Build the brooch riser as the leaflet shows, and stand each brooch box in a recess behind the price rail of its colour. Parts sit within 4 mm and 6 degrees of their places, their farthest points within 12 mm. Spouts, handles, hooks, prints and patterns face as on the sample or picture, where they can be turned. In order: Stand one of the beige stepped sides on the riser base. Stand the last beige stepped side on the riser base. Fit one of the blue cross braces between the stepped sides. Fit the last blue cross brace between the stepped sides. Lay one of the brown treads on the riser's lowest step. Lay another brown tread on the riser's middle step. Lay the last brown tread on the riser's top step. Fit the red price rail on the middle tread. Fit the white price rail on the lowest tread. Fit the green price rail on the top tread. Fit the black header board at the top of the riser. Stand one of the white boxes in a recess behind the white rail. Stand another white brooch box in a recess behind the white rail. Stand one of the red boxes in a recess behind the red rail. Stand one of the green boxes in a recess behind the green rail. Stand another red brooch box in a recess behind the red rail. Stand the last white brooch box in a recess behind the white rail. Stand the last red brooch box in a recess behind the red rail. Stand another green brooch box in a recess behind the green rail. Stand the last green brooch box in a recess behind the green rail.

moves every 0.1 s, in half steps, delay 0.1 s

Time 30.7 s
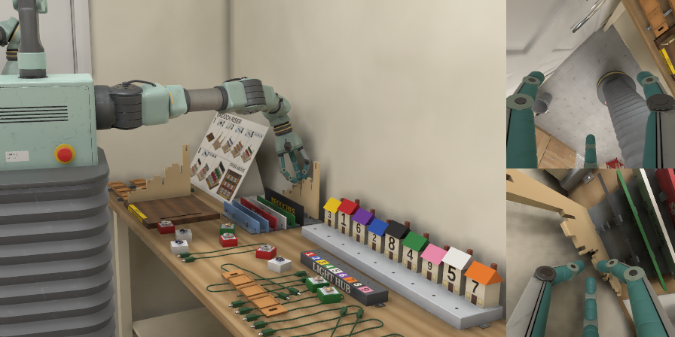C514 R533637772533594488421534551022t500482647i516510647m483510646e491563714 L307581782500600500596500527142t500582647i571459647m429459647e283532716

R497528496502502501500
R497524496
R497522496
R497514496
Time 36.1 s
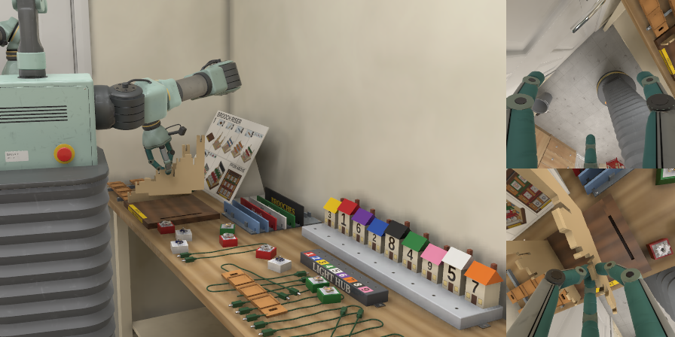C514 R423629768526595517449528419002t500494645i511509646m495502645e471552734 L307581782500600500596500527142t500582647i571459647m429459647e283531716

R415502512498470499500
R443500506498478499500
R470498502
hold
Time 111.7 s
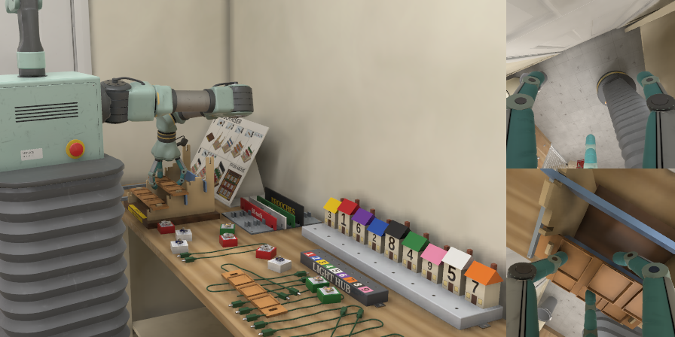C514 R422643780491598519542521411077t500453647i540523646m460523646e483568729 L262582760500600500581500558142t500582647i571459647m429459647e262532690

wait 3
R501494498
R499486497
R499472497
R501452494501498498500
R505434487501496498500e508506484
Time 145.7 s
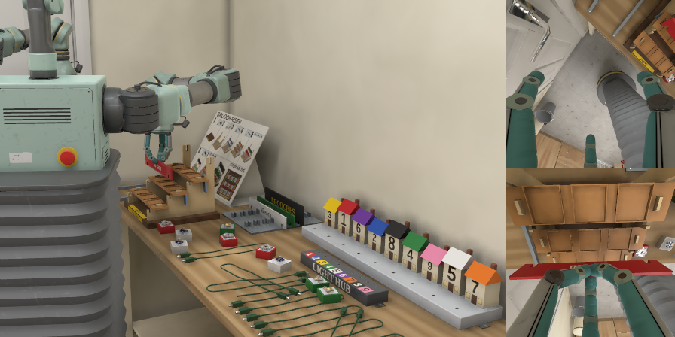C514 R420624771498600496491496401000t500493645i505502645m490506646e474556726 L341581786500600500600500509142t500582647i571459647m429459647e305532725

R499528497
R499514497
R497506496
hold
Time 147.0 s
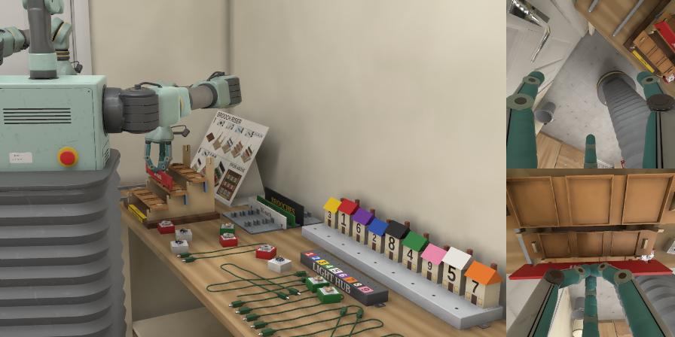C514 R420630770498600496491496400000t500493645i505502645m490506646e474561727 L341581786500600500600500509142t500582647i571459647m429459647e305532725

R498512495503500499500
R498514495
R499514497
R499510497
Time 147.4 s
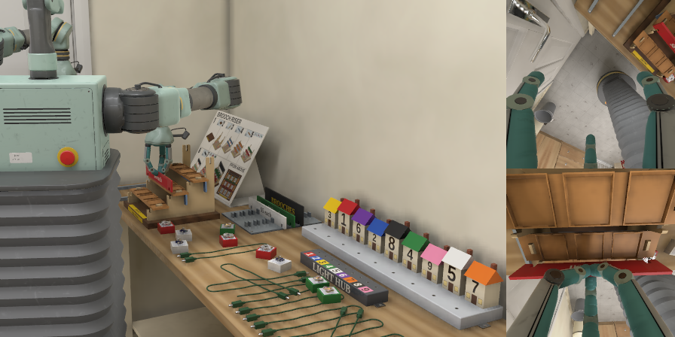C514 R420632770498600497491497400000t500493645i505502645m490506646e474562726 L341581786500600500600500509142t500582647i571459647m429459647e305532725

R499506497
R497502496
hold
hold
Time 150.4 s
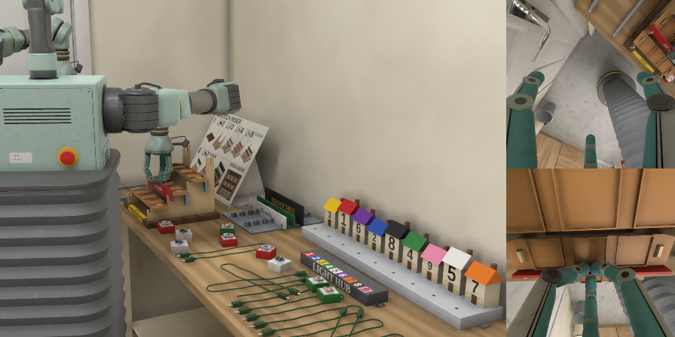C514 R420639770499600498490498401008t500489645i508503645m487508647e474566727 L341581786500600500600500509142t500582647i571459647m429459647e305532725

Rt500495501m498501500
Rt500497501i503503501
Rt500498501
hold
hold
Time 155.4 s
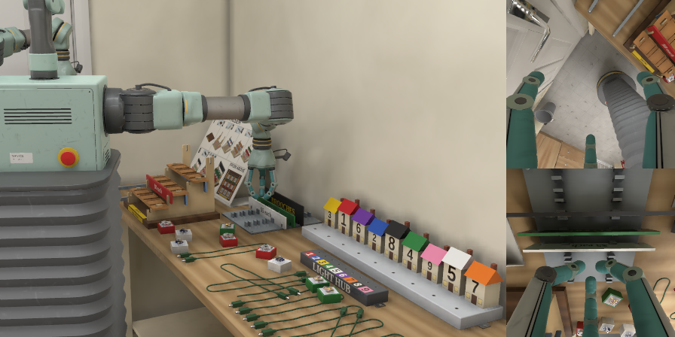C514 R504646754500600500492500400020t500482647i515509646m485509646e509566686 L341582786500600500600500509142t500582647i571459647m429459647e305532725

R507514504
R500508500
hold
hold
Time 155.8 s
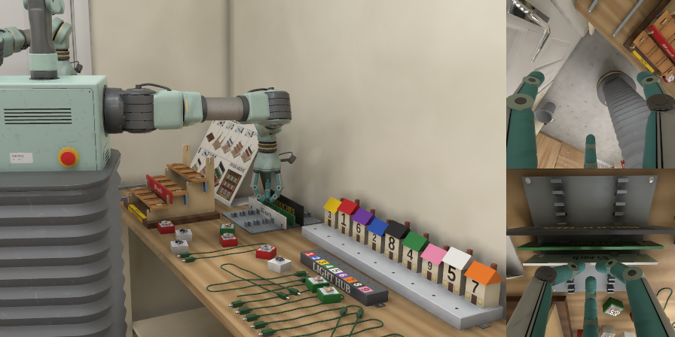C514 R507649756500600500493500400020t500482647i515509646m485509646e508567688 L341581786500600500600500509142t500582647i571459647m429459647e305532725

hold
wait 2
R499500497
R501504498
R501512498499498502500
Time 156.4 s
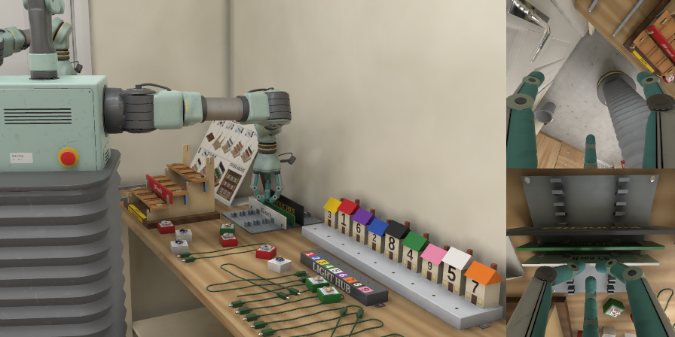C514 R507650756501600500492500400020t500482647i515509646m485509646e508567688 L341581786500600500600500509142t500582647i571459647m429459647e305532725

R503520499
R501524498
R501524498
R498518499
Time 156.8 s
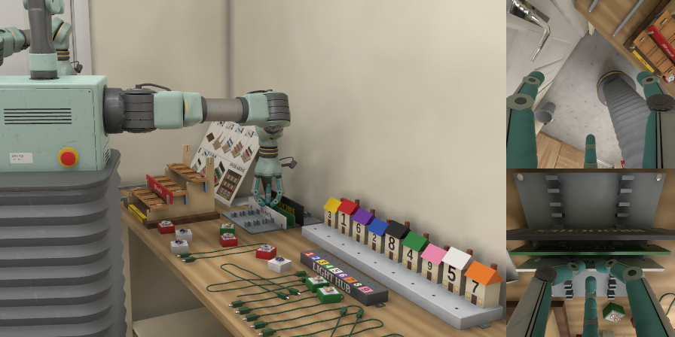C514 R507654756500600499493499400020t500482647i515509646m485509646e507568689 L341581786500600500600500509142t500582647i571459647m429459647e305532725

R498512499
hold
hold
hold
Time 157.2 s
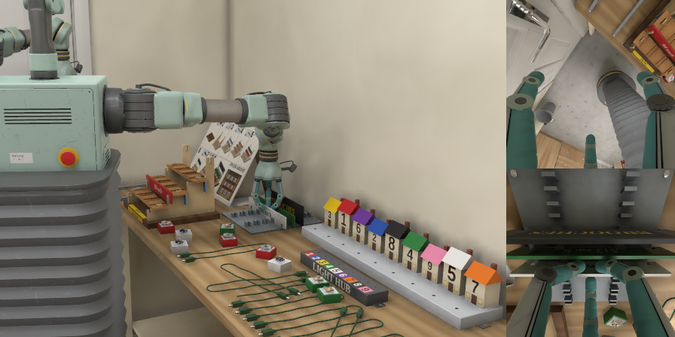C514 R508656756500600500493500400020t500482647i515509646m485509646e506570690 L341581786500600500600500509142t500582647i571459647m429459647e305532725

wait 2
Rt500504500i497498500m503498500
Rt500505500i496498500m504497500
Rt500505500
Rt500505500i496498500m504497500
Rt500505500i496498500m504498500
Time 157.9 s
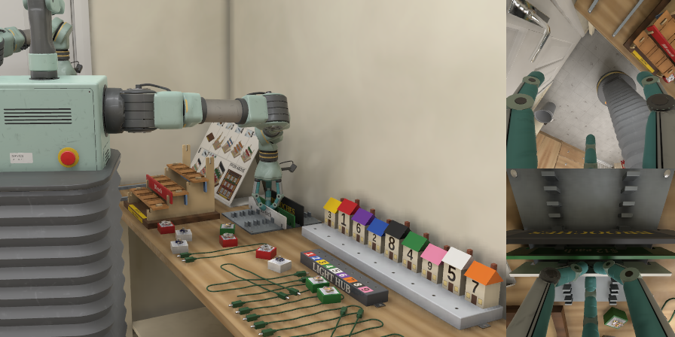C514 R508656756500600500493500400011t500487647i512507646m488507647e506570690 L341581786500600500600500509142t500582647i571459647m429459647e305532725

Rt500505500i496498500m501500500
Rt500500499i496498500
Rt500499499i495497500m500500499
hold
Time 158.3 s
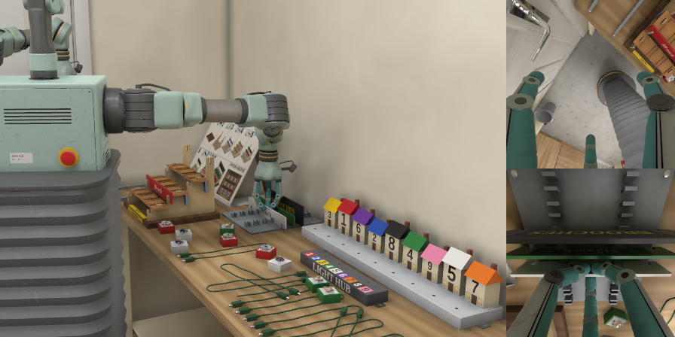C514 R507656756500600500493500400007t500490647i508505647m488507647e506570690 L341581786500600500600500509142t500582647i571459647m429459647e305532725

Rt500507497i493496495m509495495
Rt500518491i480490485m522487486
Rt500526483i471484472m532481473
R497494496t500526481i469483469m534481470
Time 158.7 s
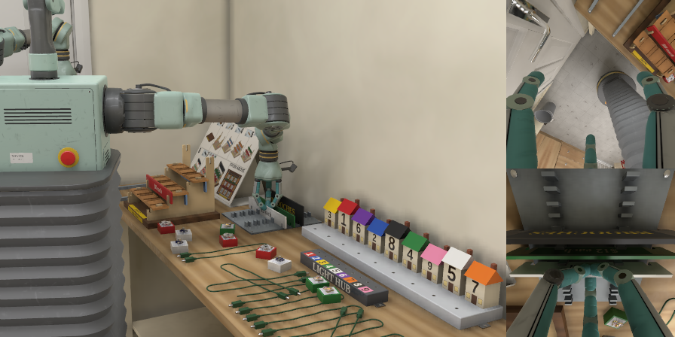C514 R508656756500600500493500400001t500493645i505502646m489506646e507570690 L341581786500600500600500509142t500582647i571459647m429459647e305532725

R497488496t500525482i469483470
R499480497m533481471
R499460497
R499438497
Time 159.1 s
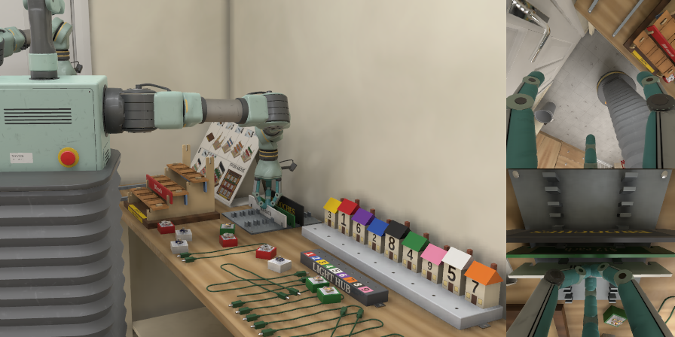C514 R508655756500600500493500400000t500494645i505502645m490506646e507569690 L341581786500600500600500509142t500582647i571459647m429459647e305532725

R497408496
R496386498
R496366498
R497356496
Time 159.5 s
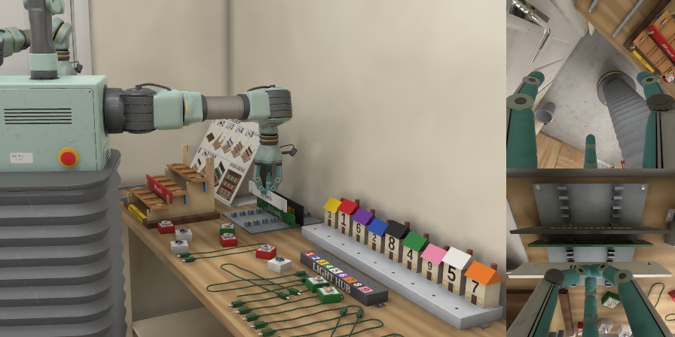C514 R508640756500600500493500400000t500494645i505502645m490506646e508565687 L341581786500600500600500509142t500582647i571459647m429459647e305532725

R497352496
R496352495
R484364496
R470380493e492456511
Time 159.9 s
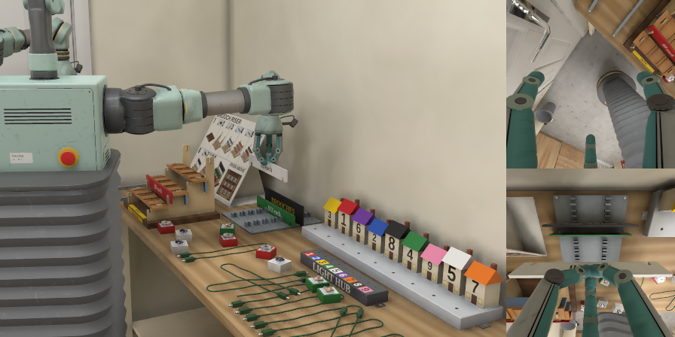C514 R507616756500600500493500400000t500494645i505502645m490506646e509559684 L341581786500600500600500509142t500582647i571459647m429459647e305532725

R438414488
R413444482
R384476476
R367494474
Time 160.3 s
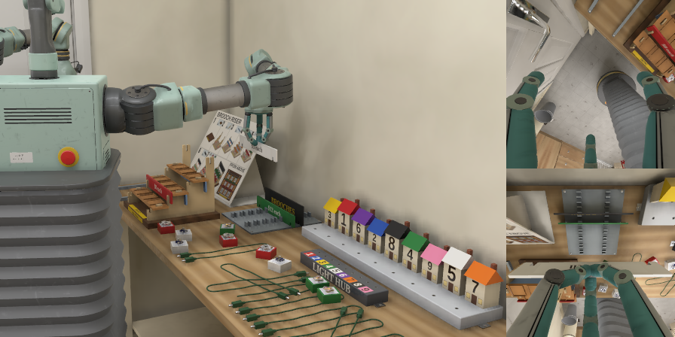C514 R498603754500600500493500400000t500494645i505502645m490506646e509553685 L341581786500600500600500509142t500582647i571459647m429459647e305532725

R356506473497500501500
R354508473
R352510473
R354510473499502502500
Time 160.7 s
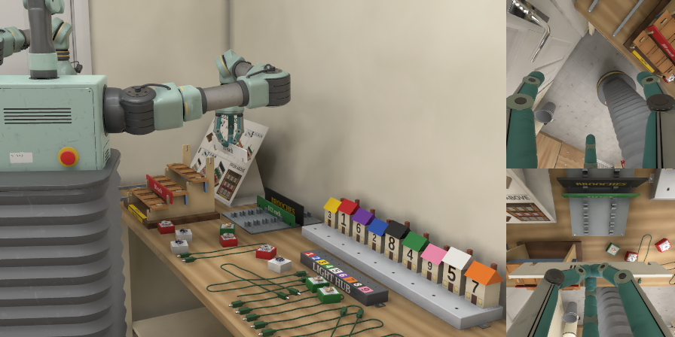C514 R474604750500600499493499400000t500494645i505502645m490506646e507553688 L341581786500600500600500509142t500582647i571459647m429459647e305532725

R355512483e463494566
R358516496e452494579
R360520513498502504500e435494595
R360524526e425502601
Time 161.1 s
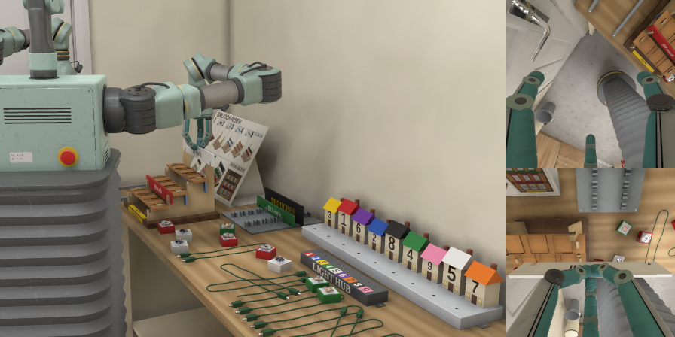C514 R451607748500600499493499400000t500494645i505502645m490506646e502552697 L341581786500600500600500509142t500582647i571459647m429459647e305532725

R361526538e414508604
R362528543499500502500
R363528546499502502500
R368532546499502502500
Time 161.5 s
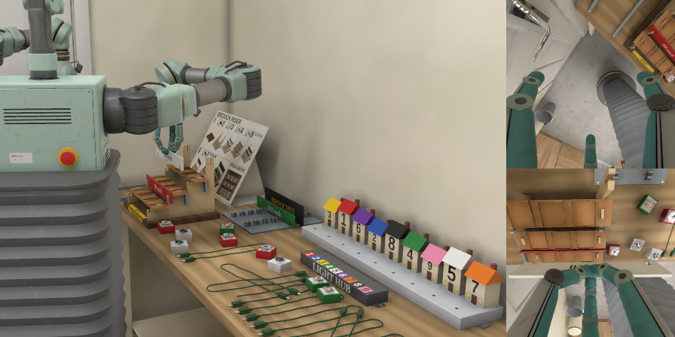C514 R428611755499600497492497400000t500494645i505502645m490506646e489553714 L341581786500600500600500509142t500582647i571459647m429459647e305532725

R380542539499502502500
R399558533499500502500
R428578521
R455592513
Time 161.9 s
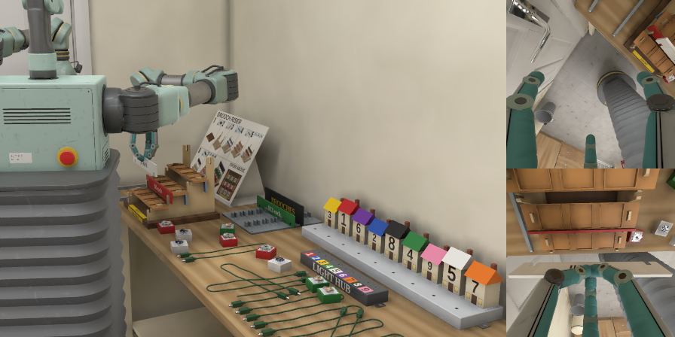C514 R409619762498600496491496400000t500494645i505502645m490506646e472557727 L340581786500600500600500509142t500582647i571459647m429459647e305532725

R479592505
R493580501
R496558498
R499538497
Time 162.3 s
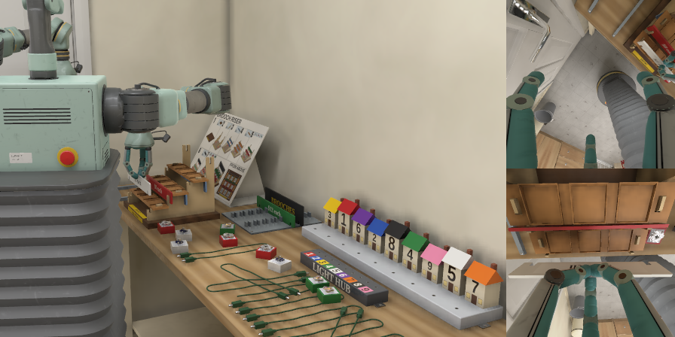C514 R405634763498600496491496400000t500494645i505502645m490506646e467566731 L341581786500600500600500509142t500582647i571459647m429459647e305532725

R497520496
R499510497
hold
hold
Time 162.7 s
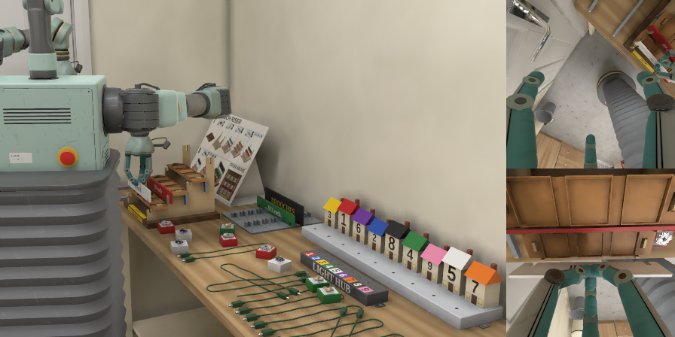C514 R405639763498600496491496400000t500494645i505502645m490506646e467570730 L340581786500600500600500509142t500582647i571459647m429459647e305532725

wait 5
R497500496
R497502496
R497508496502498501500
R500512496
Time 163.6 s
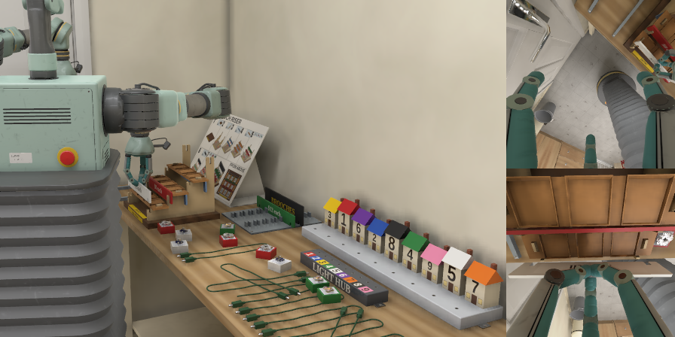C514 R405639763498600496491496400000t500494645i505502645m490506646e467570730 L341581786500600500600500509142t500582647i571459647m429459647e305532725

R500516496503498499500
R500516496503498499500
R499512497
R499506497
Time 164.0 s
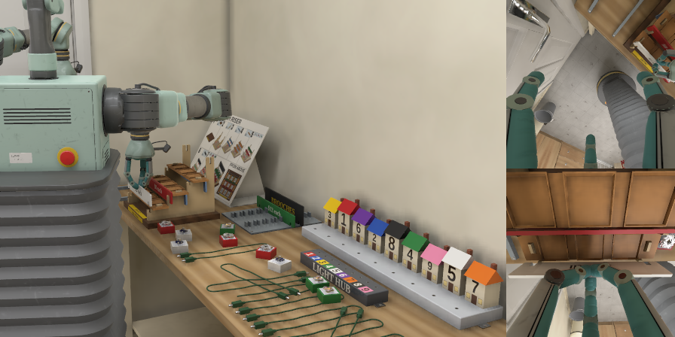C514 R405642763498600498493497400000t500494645i505502645m490506646e467572730 L341581786500600500600500509142t500582647i571459647m429459647e305532725

R498502499
hold
hold
hold
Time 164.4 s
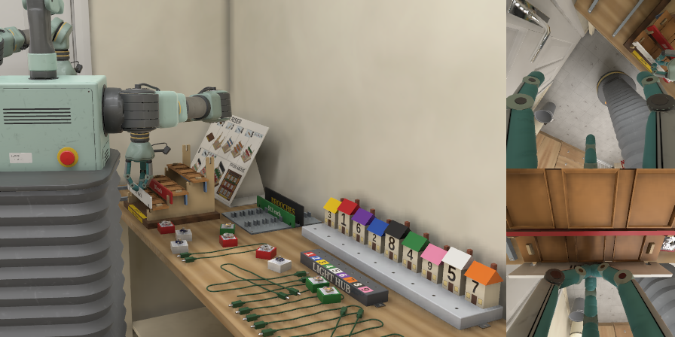C514 R405643763498600498493498400000t500494645i505502645m490506646e467572730 L341581786500600500600500509142t500582647i571459647m429459647e305532725

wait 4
R500498496
R500502496
R500506496
R499510497
R499514497
R497516496
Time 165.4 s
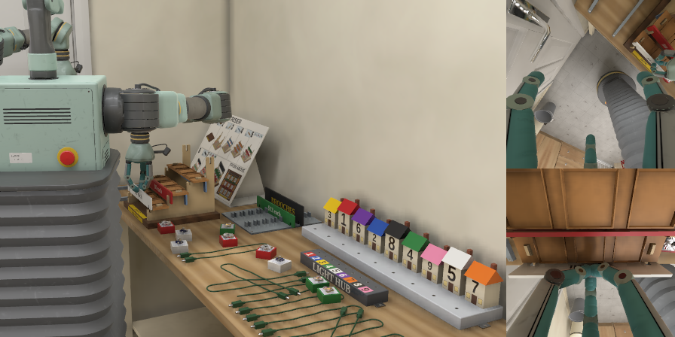C514 R405644763498600498493498400000t500494645i505502645m490506646e467573730 L341581786500600500600500509142t500582647i571459647m429459647e305532725

R497516496
R499512497
R499508497
R499504497
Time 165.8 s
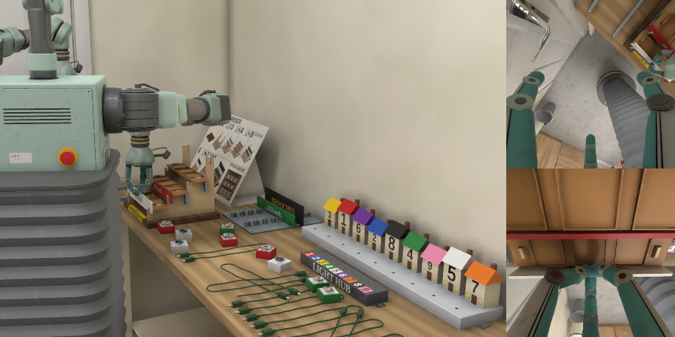C514 R405647763498600498493498400000t500494645i505502645m490506646e467575730 L341581786500600500600500509142t500582647i571459647m429459647e305532725

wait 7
R498500499
hold
hold
hold
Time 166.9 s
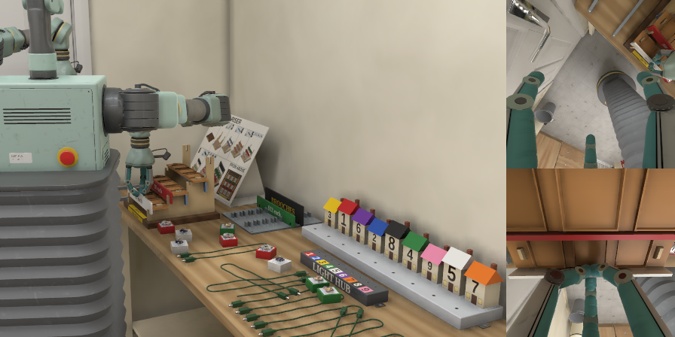C514 R405648763498600498493498400000t500494644i505502645m490506646e467575730 L341581786500600500600500509142t500582647i571459647m429459647e305532725

hold
hold
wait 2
Rt500513492i483490487m519489488
Rt500501500i499500500m501500500
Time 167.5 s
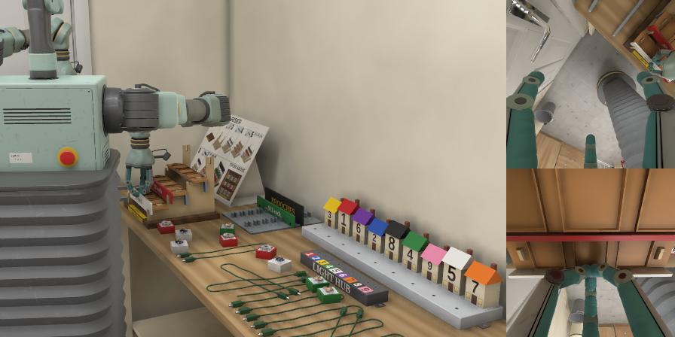C514 R405648763498600498493498400000t500494645i505502645m490506646e466575730 L341582786500600500600500509142t500582647i571459647m429459647e305532725

Rt500499500i501501500m499501500
Rt500498500i502501500m498501500
Rt500497499i503501499m498501499
Rt500493500i507504500m496502499
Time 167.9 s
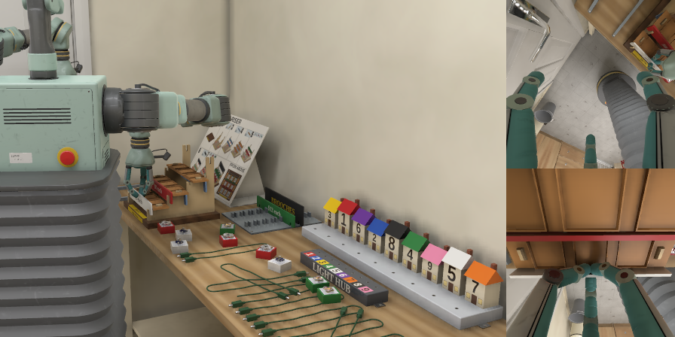C514 R405648763498600498493498400006t500491645i508504646m487508647e467575730 L341581786500600500600500509142t500582647i571459647m429459647e305532725

Rt500491501m495503500
Rt500493501i506504501m497501500
Rt500497501m500500501
hold
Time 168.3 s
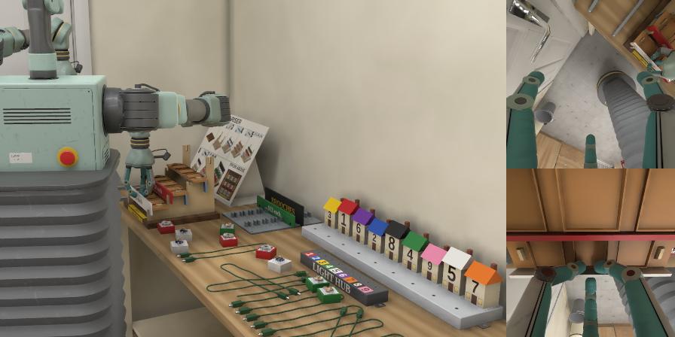C514 R405648763498600498493498400020t500482646i514508646m483510646e466575730 L341581786500600500600500509142t500582647i571459647m429459647e305532725

hold
R499494497
R497488496i500501500
R496480495
R494474495
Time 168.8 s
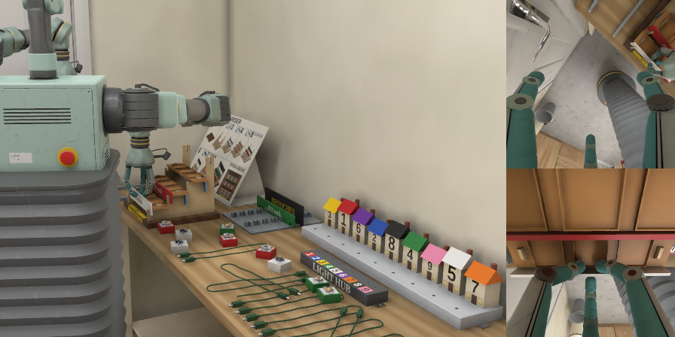C514 R405647763498600498493498400020t500482646i515509646m484509647e467575730 L341581786500600500600500509142t500582647i571459647m429459647e305532725

R489472492
R484480492
R482494491
R484508492
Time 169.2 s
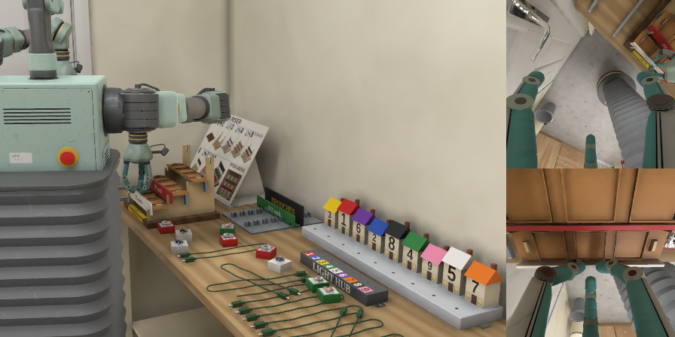C514 R403644762498600498493498400020t500482646i515509646m484509647e466573730 L341581786500600500600500509142t500582647i571459647m429459647e305532725

R490516493
R496518495
R499514497
hold
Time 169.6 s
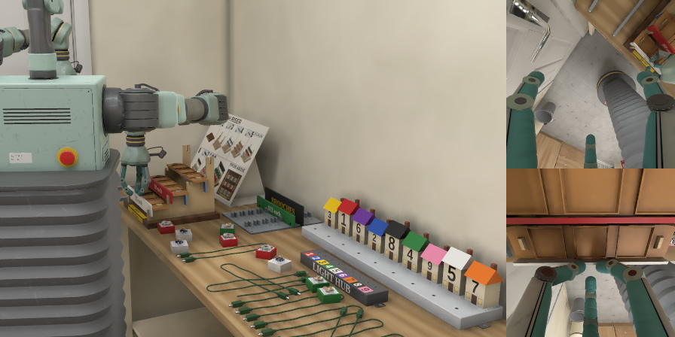C514 R402646762498600498493498400020t500483646i515509646m484509647e465574731 L340581786500600500600500509142t500582647i571459647m429459647e305532725

hold
Rt500499501
hold
Rt500498501i501500501
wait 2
R499494497
R500486496t500497501
R505470487
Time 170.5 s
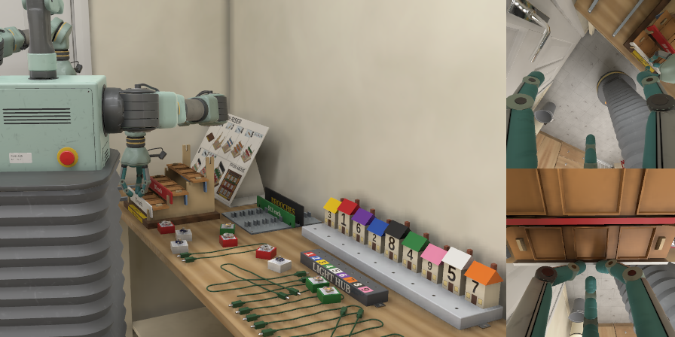C514 R402647762498600498493498400019t500483646i515509647m484509647e465575731 L340581786500600500600500509142t500582647i571459647m429459647e305532725

R513458475501500498500t500499500
R525456452t500501500
R540464428502500496500
R553478406502500496500
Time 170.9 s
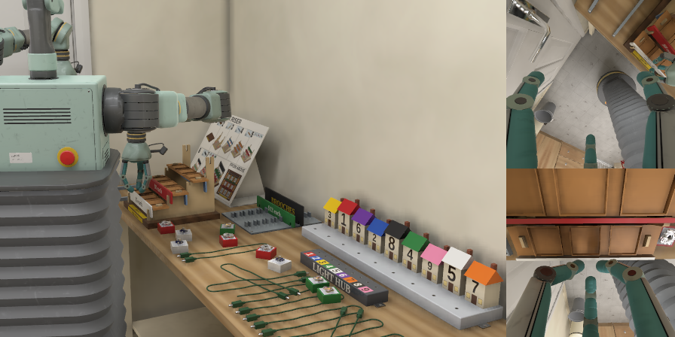C514 R404642759498600498493498400021t500481647i516509647m484509647e468572730 L340582786500600500600500509142t500582647i571459647m429459647e305532725

R564492391503500495500
R570500383
R571504381501500494500
R574504388
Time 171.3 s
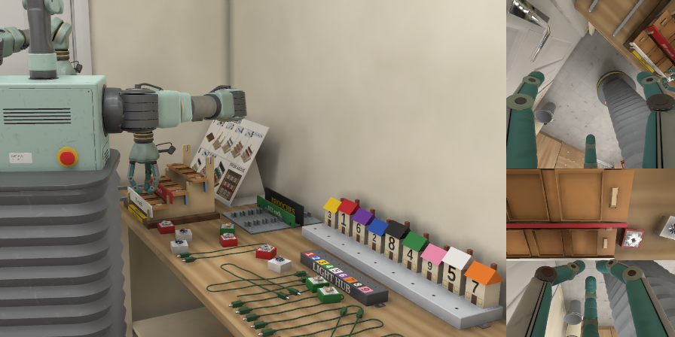C514 R414640742501600500493500400021t500482647i516509647m484509647e480570722 L341581786500600500600500509142t500582647i571459647m429459647e305532725

R576504402501500494500
R585504432503500495500
R594504463503500495500
R607504502503500495500
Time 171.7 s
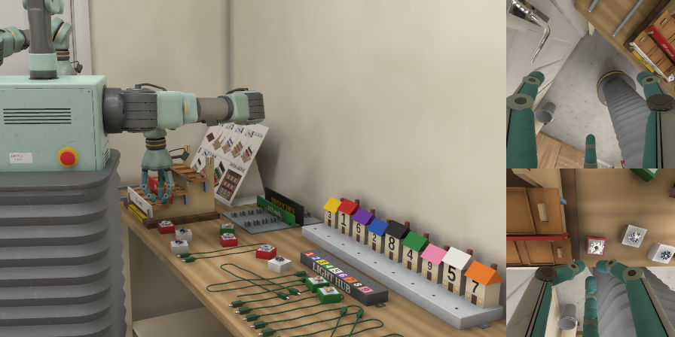C514 R427641726503600501493502400021t500482647i516509647m484509647e492570711 L341581786500600500600500509142t500582647i571459647m429459647e305532725

R616504529501500494500
R623504546502500492500
R624504551504500493500
R623504553504500493500
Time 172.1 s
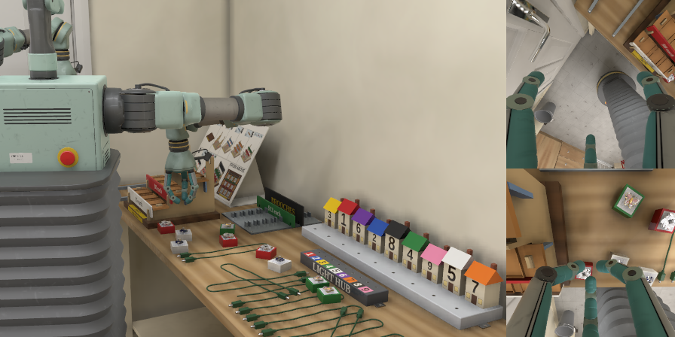C514 R446642729506600502493503400021t500482647i516509647m484509647e503568696 L341581786500600500600500509142t500582647i571459647m429459647e305532725

R623504553504500493500
R623504553504500493500
R624504551504500493500
R623504553504500493500
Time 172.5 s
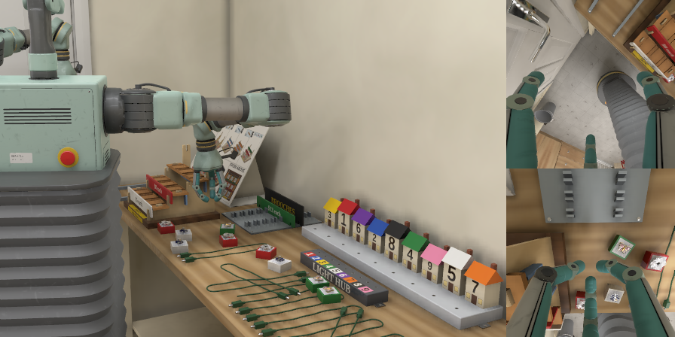C514 R467643738510599504493505400021t500482647i516509647m484509647e508567687 L341581786500600500600500509142t500582647i571459647m429459647e305532725

R624504551504500493500e506494489
R623504553504500493500e501494498
R623504553505500494500
R620504551505500494500
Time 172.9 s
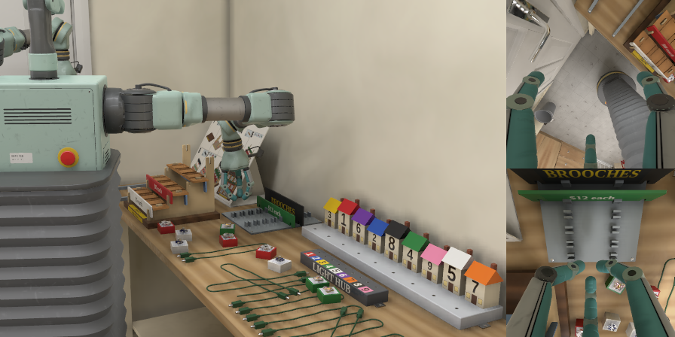C514 R488645747513599505493506400021t500482647i516509647m484509647e510566683 L341581786500600500600500509142t500582647i571459647m429459647e305532725

R615506548504500493500
R596508541
R572512531503500495500
R543514518
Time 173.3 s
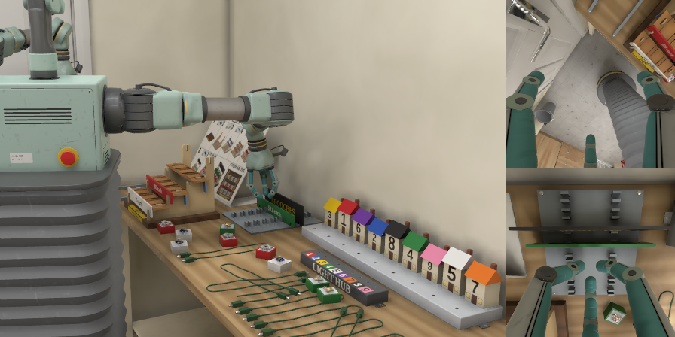C514 R507646756516598507493508401021t500482647i516509647m484509647e509567685 L341581786500600500600500509142t500582647i571459647m429459647e305532725

R523514508
R506512501
R501508498
hold
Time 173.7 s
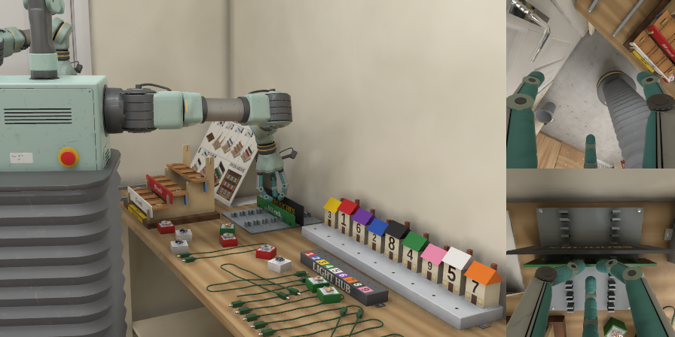C514 R513649759517598508494509401021t500482647i516509647m484509647e508568687 L341581786500600500600500509142t500582647i571459647m429459647e305532725

hold
hold
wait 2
R499500497
R499504497
